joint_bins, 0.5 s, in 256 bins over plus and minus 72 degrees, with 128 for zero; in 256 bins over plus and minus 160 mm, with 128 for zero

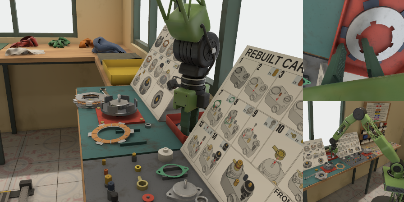R joints 12 42 106 0 32 80, 823 -165 813, 0 0 -100, 100 -3 0, 33. Torso joints 558. Base. Camera 185 -480 1154, 77 54 -33, 58 -81 4

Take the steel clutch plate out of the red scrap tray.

128 128 128 128 128 127 0 128 128 128 128
